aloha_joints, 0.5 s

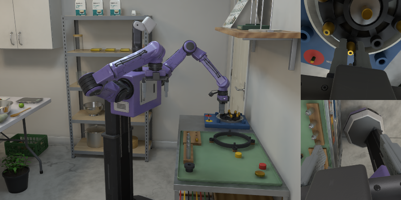R joints 152 73 67 120 65 147 -135, 345 -295 359, 0 0 -100, -81 -59 0, 94. L joints 153 37 -18 103 -20 -49 37, 436 482 83, 0 0 -100, 56 -83 0, 15. Torso joints 757. Base. Camera 1060 -1536 705, -50 83 -25, 86 51 0
[2.672, 0.639, -0.315, 1.795, -0.349, -0.858, 0.650, 0.16, 2.647, 1.267, 1.169, 2.095, 1.138, 2.559, -2.350, 1.00, 0.757, 0.000, 0.000, 0.000]

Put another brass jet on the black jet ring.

[2.656, 0.643, -0.312, 1.792, -0.355, -0.843, 0.646, 0.00, 2.646, 1.266, 1.169, 2.095, 1.139, 2.558, -2.349, 1.00, 0.757, 0.000, 0.000, 0.000]
